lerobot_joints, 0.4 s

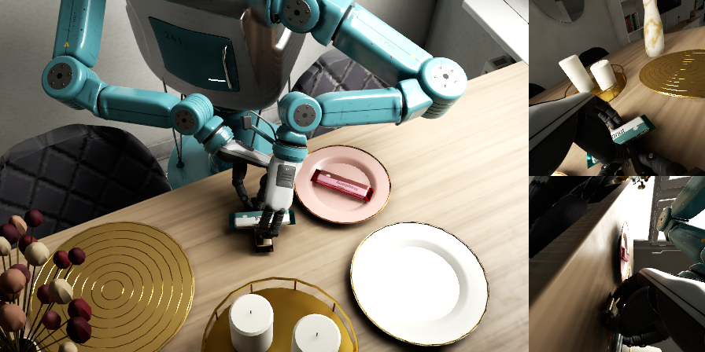R joints 79 -8 -86 90 -143 41 154, 438 274 18, 59 40 -70, -46 88 11, 26, tips 15 26 124, 21 68 125, 4 66 125. L joints 30 75 -22 142 -141 75 -88, 479 292 36, 16 -30 -94, -89 -46 0, 40, tips 15 -19 124, 21 -75 125, 4 -74 125. Torso joints 149. Camera 1037 537 984, -55 -23 -80, -39 92 0
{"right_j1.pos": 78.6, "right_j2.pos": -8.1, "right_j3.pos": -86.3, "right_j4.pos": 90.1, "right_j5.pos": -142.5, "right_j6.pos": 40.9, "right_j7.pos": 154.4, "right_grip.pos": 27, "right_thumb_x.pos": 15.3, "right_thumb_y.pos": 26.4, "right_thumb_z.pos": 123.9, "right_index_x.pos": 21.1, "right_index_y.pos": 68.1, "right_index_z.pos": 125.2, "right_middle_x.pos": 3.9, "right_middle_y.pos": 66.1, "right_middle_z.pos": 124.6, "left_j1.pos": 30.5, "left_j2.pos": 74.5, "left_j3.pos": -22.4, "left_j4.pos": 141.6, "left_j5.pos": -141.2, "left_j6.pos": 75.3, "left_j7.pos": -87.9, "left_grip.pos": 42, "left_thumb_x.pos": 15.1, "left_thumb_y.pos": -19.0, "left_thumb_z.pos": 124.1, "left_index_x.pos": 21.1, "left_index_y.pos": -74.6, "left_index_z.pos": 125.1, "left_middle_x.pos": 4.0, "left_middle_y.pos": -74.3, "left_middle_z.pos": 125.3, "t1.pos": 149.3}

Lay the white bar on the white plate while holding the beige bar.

{"right_j1.pos": 78.6, "right_j2.pos": -8.1, "right_j3.pos": -86.4, "right_j4.pos": 89.9, "right_j5.pos": -142.5, "right_j6.pos": 40.8, "right_j7.pos": 154.4, "right_grip.pos": 11, "right_thumb_x.pos": 18.0, "right_thumb_y.pos": 41.1, "right_thumb_z.pos": 120.0, "right_index_x.pos": 20.5, "right_index_y.pos": 56.7, "right_index_z.pos": 122.4, "right_middle_x.pos": 4.0, "right_middle_y.pos": 62.6, "right_middle_z.pos": 123.4, "left_j1.pos": 30.2, "left_j2.pos": 74.3, "left_j3.pos": -22.7, "left_j4.pos": 141.3, "left_j5.pos": -141.6, "left_j6.pos": 75.1, "left_j7.pos": -88.0, "left_grip.pos": 15, "left_thumb_x.pos": 16.1, "left_thumb_y.pos": -32.7, "left_thumb_z.pos": 122.6, "left_index_x.pos": 21.2, "left_index_y.pos": -64.8, "left_index_z.pos": 124.4, "left_middle_x.pos": 4.2, "left_middle_y.pos": -67.9, "left_middle_z.pos": 124.3, "t1.pos": 149.1}
